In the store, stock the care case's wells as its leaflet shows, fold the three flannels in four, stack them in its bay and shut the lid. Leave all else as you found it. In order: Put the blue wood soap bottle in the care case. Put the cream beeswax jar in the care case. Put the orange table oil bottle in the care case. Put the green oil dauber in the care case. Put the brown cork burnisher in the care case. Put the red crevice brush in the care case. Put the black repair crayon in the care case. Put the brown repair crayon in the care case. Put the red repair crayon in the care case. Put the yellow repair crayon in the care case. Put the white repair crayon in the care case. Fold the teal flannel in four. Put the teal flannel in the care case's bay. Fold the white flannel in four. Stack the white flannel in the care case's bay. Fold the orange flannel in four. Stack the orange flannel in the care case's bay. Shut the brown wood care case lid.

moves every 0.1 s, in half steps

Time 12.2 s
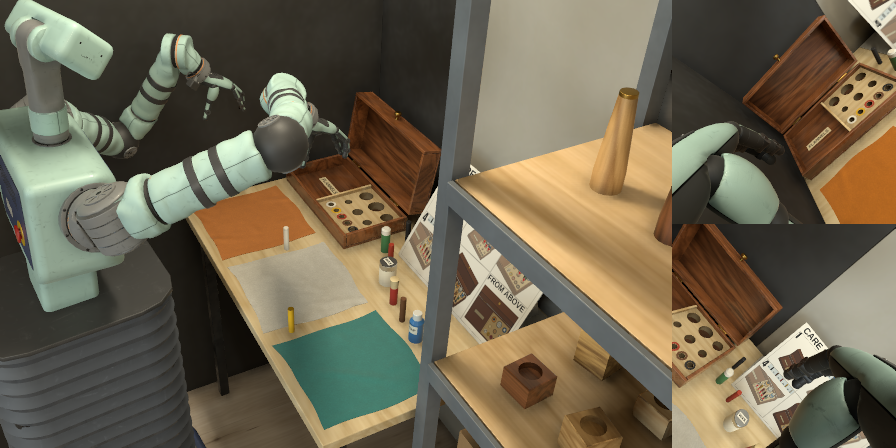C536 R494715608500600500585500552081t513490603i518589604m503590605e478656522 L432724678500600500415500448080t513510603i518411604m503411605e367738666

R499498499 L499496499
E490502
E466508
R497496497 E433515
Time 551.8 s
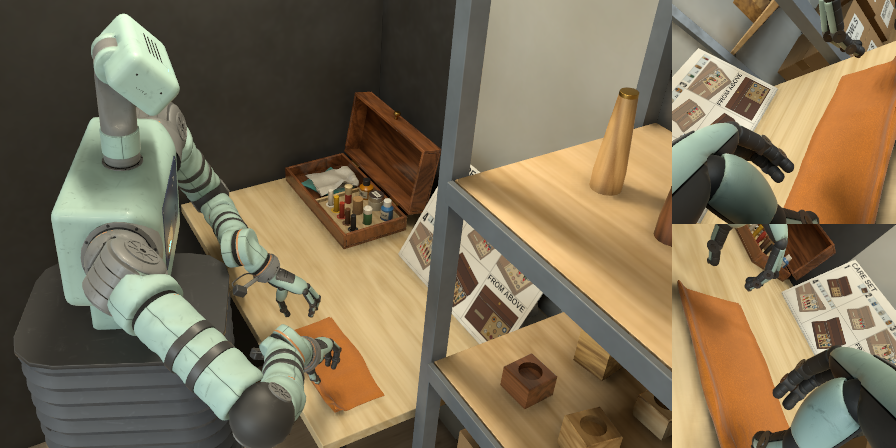C536 R496784519514599508552486584032t513517604i518562605m503561605e476711429 L482784561513599500401513509038t513487605i517435606m504435605e426755632

R491498514494476498500 L515498499499526504500
R491500514494476498500 L515498501501524504500
R494500513494476498500 L515498501501524504500
R494498513494474498500 L515498499499526502500
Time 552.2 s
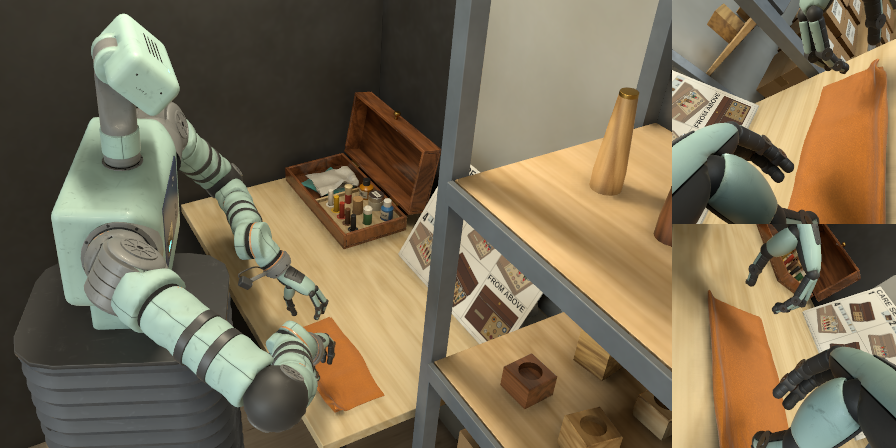C536 R495785522514599506534489593032t513517604i518562605m503561605e481707433 L486784561510600498404510528038t513487605i517435606m504435605e434749638

R491500514494474498500 L515498499499526502500e540462526
R491502514494476498500 L514500496501524504500e539462522
R493502515494476498500 L515500494501524504500e535466516
R493502515495476496500 L515500493501526503500
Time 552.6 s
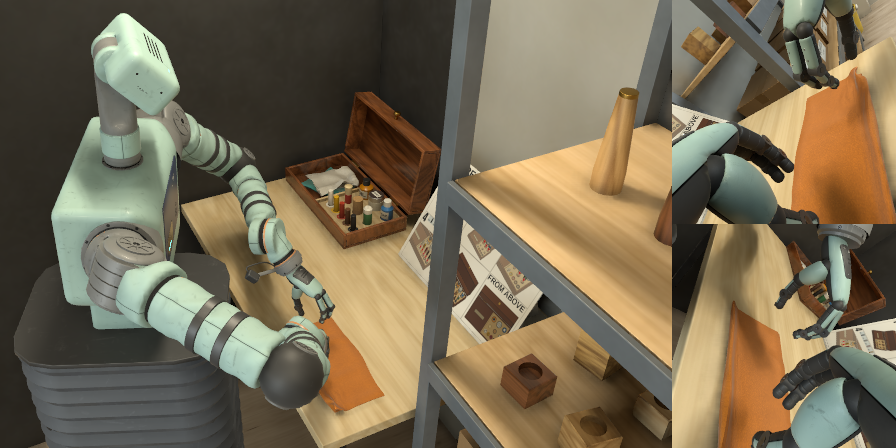C536 R494786525515599505516493598032t513517604i518562605m503561605e486702439 L490785560507600497411507546038t513487605i517435606m504435605e442741642

R492504516497476497500 L516502491501526503500
R494506519497474497500 L515504486501526503500
R494508519498474495500 L515508482501524503500
R494508519499476496500 L516510478501524503500
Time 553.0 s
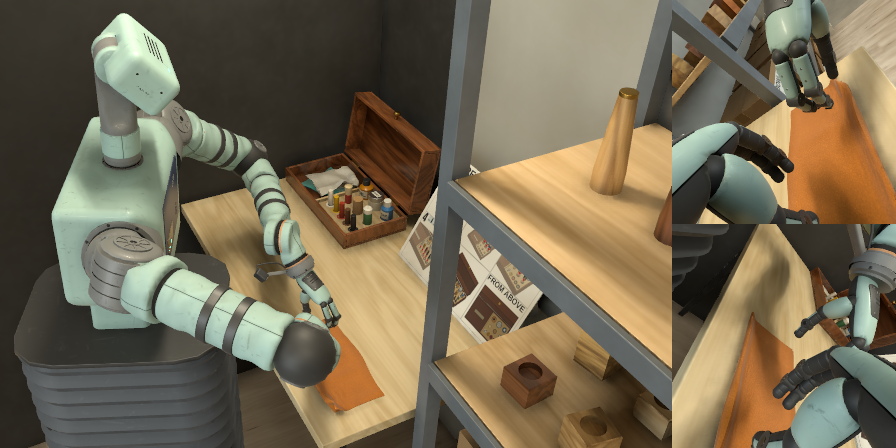C536 R492788529517598506496495600032t513517604i518562605m503561605e490699447 L493787557504600498422505562038t513487605i517435606m504435605e449736643

R494508519499476496500 L517508476501526503500
R494508519499476496500 L515508475501526503500
R494508519499474496500 L515510475501524503500
R494510519497474497500 L514510477501524503500
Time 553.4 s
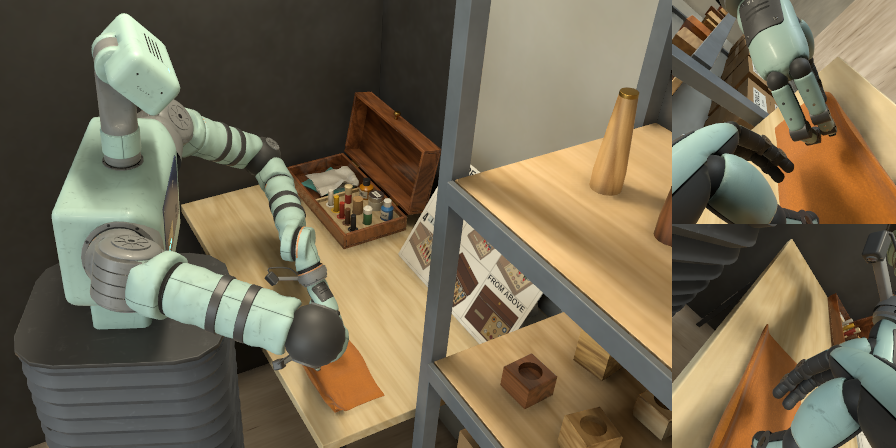C536 R492790533519598509477496597032t513517604i518562605m503561605e493697455 L497790551502600498435502576038t513487605i517435606m504435605e457732639

R494510519498476495500 L514510477501526503500
R494510519499476496500 L515510475502526501500
R494514519499476497500 L515514475502524501500
R493522515499480497500 L511524480501520503500
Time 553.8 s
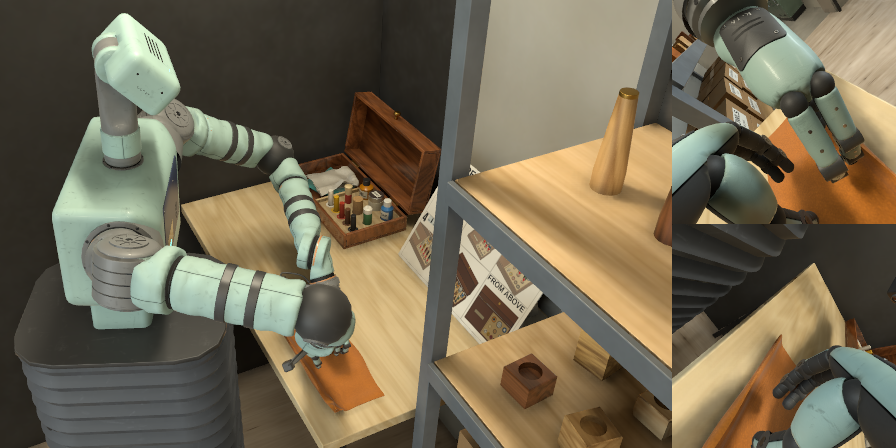C536 R491794538520597511459498591032t513517604i518562605m503561605e496696464 L501794546500600500451501587038t513487605i517435606m504435605e465728634

R494530511499486496500 L507532485502514501500
R496530507499492497500 L503532491
R497524501 L499526497500502500500
R498514499 L496514499
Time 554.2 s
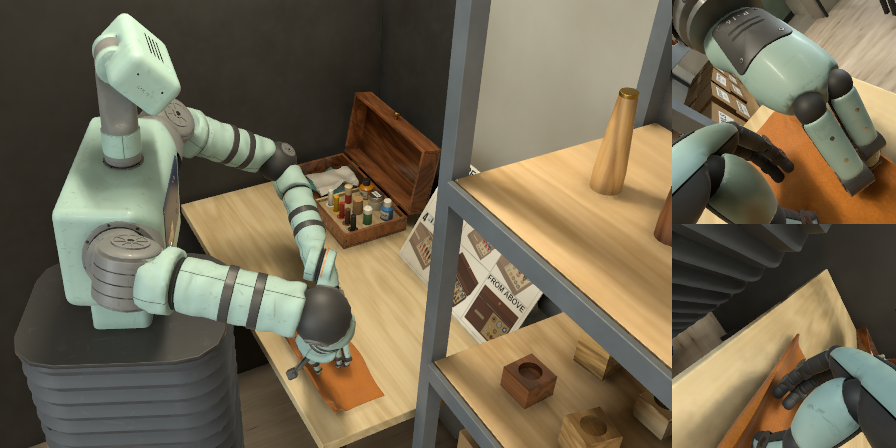C536 R490801539520597512455499589032t513517604i518562605m503561605e496700469 L501801545500600500455500589038t513487605i517435606m504435605e467730629

hold
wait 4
L496496499
hold
L498496499
